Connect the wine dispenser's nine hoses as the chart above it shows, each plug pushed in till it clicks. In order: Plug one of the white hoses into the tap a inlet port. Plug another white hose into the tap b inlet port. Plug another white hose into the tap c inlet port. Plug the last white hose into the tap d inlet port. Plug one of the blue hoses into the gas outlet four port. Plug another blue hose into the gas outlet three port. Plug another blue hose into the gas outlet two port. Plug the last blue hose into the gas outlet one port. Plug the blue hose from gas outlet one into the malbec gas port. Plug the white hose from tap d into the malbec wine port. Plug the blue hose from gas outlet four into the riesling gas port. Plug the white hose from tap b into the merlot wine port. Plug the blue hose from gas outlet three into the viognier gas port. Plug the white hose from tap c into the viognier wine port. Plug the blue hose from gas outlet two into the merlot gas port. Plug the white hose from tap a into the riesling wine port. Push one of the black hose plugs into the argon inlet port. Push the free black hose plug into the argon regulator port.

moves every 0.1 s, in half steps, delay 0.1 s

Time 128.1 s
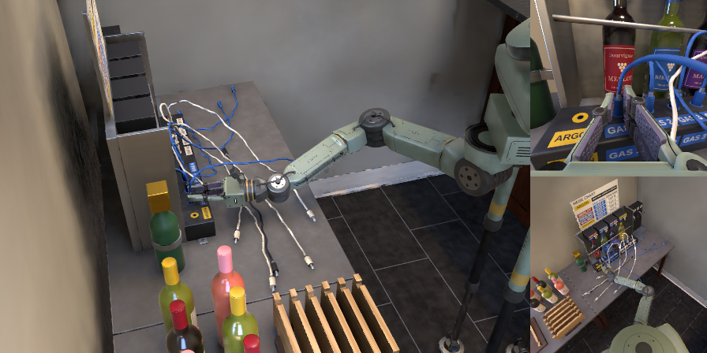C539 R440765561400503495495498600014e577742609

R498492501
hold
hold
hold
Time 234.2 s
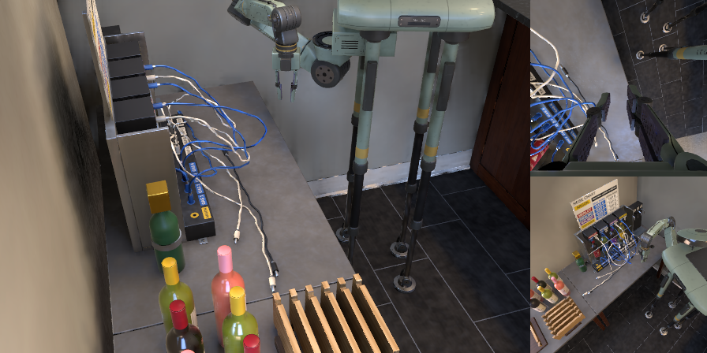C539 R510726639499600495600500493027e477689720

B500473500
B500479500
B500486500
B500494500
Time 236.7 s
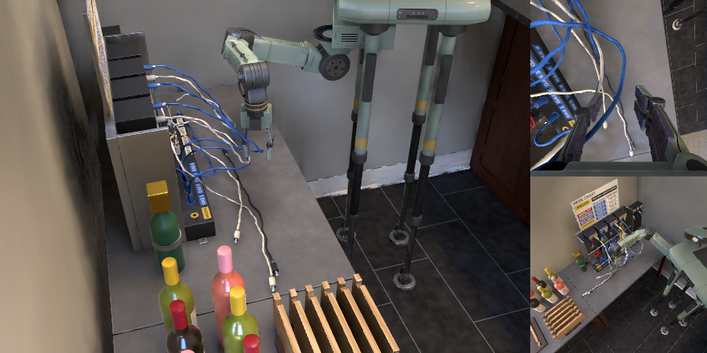C539 R486744582500600497600500493052e472701672

R462528397e542524407
R462532397e551526404
R462538400e562530403
R465546405e574536400
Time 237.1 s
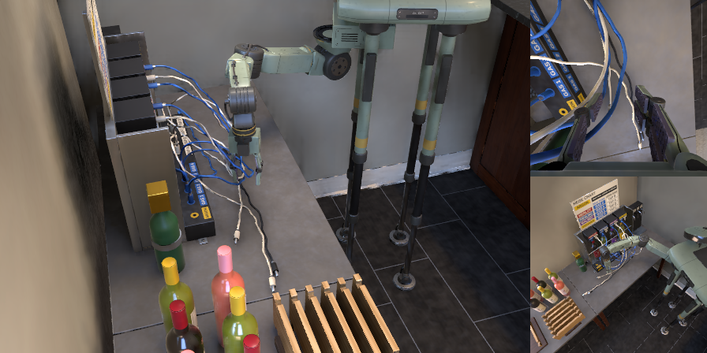C539 R478751561500600497600499492052e481707652

R473556421
R480564436
R484564456
R493558476
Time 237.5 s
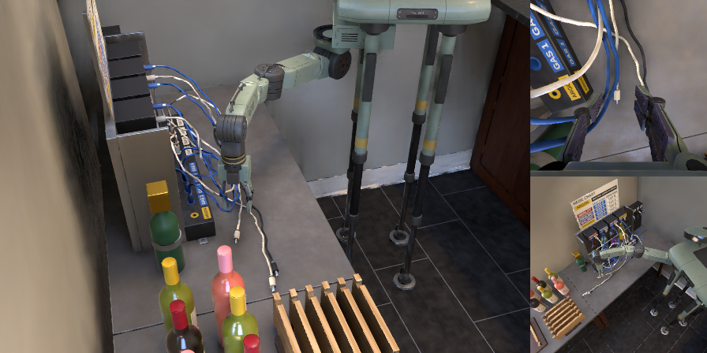C539 R472762544500600496600499492052e498715632

R499542489
R500520496500498500500
hold
hold
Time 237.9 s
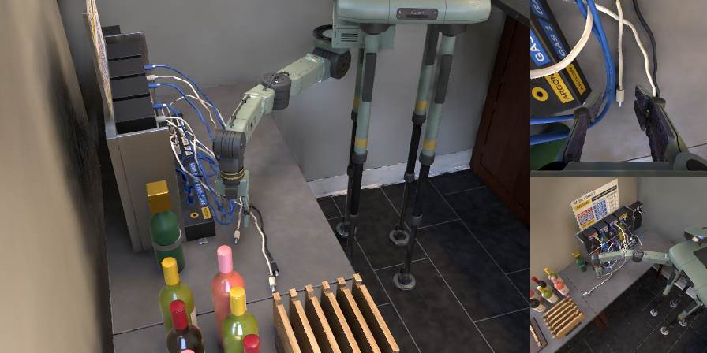C539 R470769542499600496600501492052e501719629

hold
hold
R505506497500498500468
R507512496500498504500
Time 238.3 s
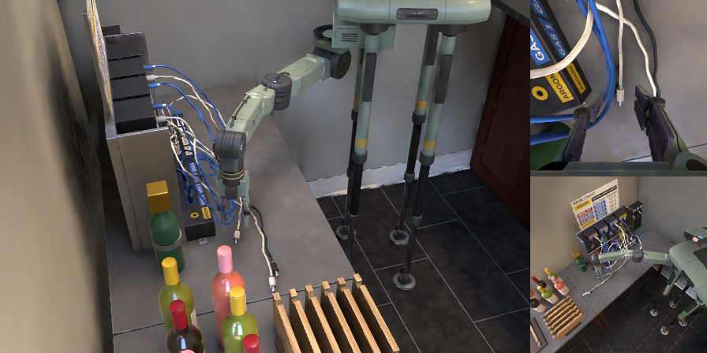C539 R470769542499600496600501492052e501720629

R508522498502500508500
R509530500501502511500
R511534499501502513500
R510538497501500511500
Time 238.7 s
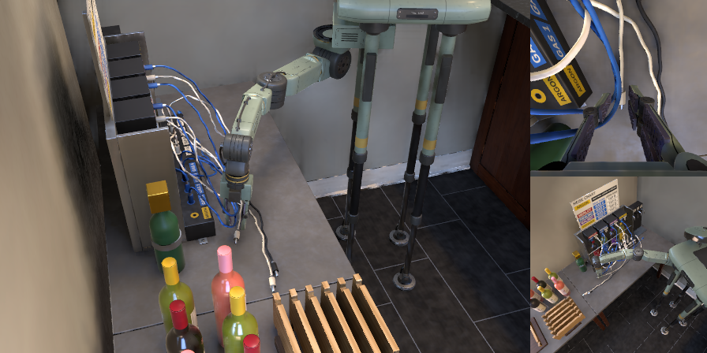C539 R471773542489599496599511489023e496720632

R509540495503498505500
R509538492e507510496
R511536491502496499478
R514530492
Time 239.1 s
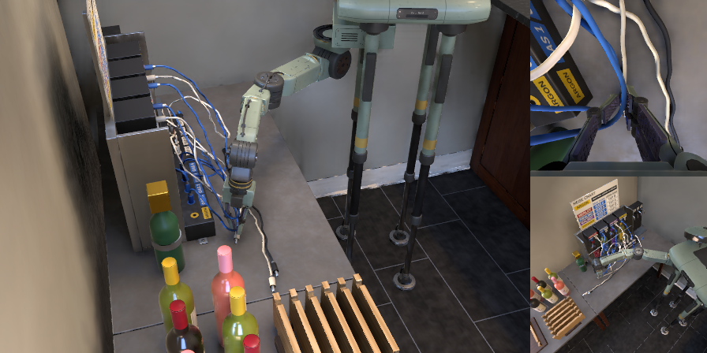C539 R470777542484599496598515488018e495721633

hold
hold
hold
hold
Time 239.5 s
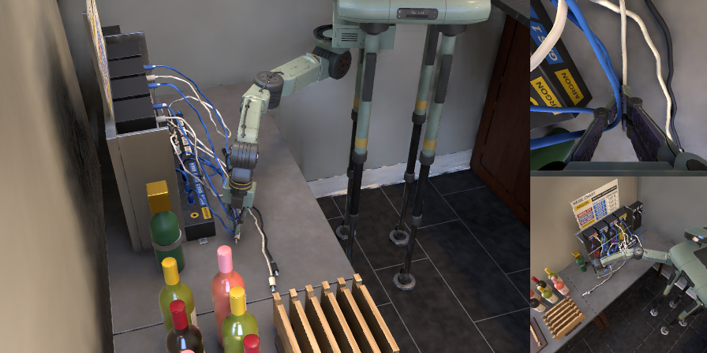C539 R470778542484599496598515488004e495721633

hold
R516522491
hold
hold
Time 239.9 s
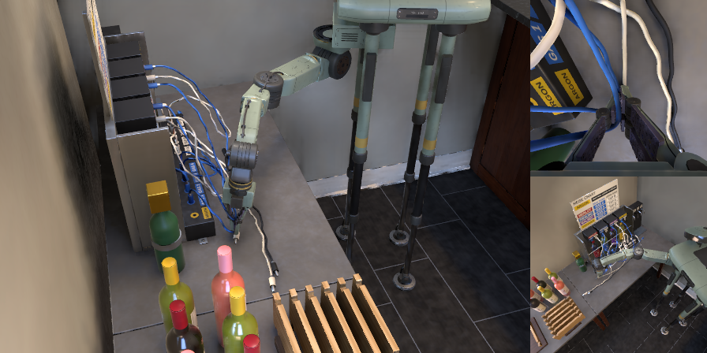C539 R470778542484599496598515488003e495721633

R512500498502496496539
R510478501503496494500
R506456506502496492500
R505442509
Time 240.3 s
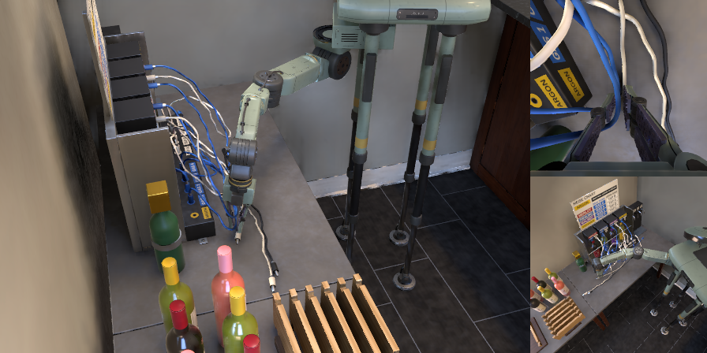C539 R471773543488599496599512490022e495719634

R503434510502500495500
R507434508501500493500
R509436508501500493500
R509434508499500494500
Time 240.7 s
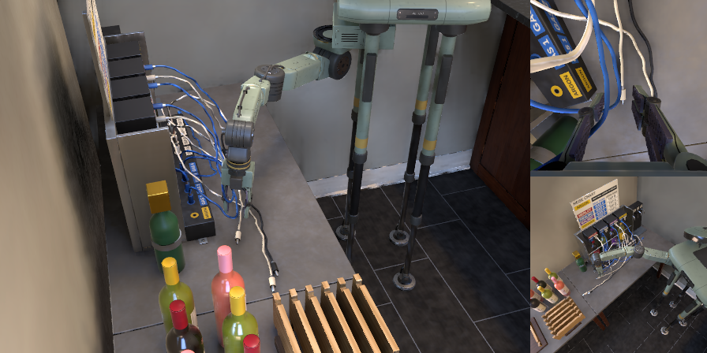C539 R472761544492600496599508490044e496715634

R511434507499500494500e514464497
R510434506500498496500
R510434506502498495500
R510436506501500493500
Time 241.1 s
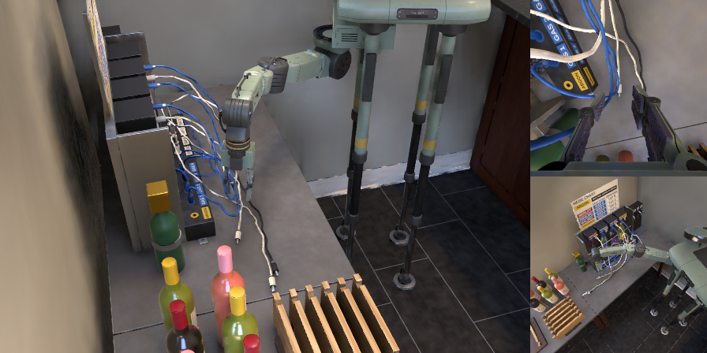C539 R474745546496600496600503491044e501706633

R510444506
R508452507501500497500
R505474504501500497500
hold
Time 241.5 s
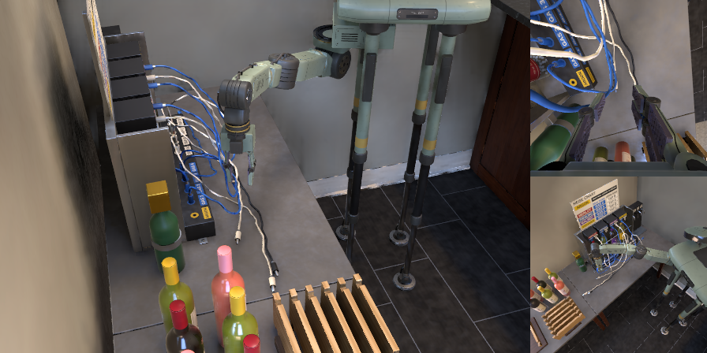C539 R476735547500600496600500491044e508703629

hold
hold
hold
hold
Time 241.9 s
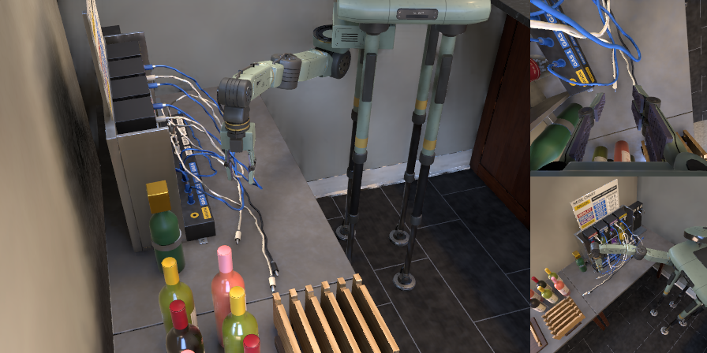C539 R476735547500600496600500491044e508703629

hold
hold
hold
hold
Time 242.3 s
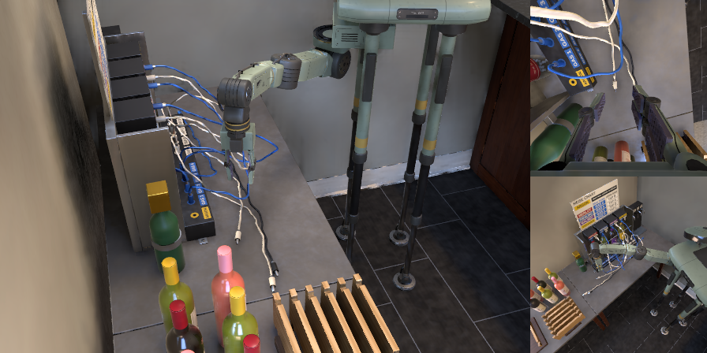C539 R476735547500600496600500491044e508703629

hold
hold
hold
hold
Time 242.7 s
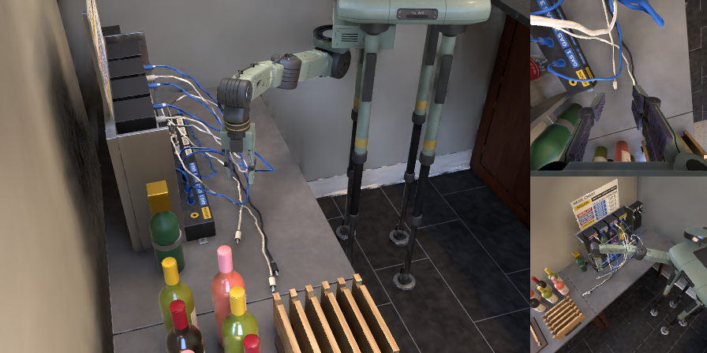C539 R476735547500600496600500491044e508703629

hold
hold
hold
R495518496500500500508
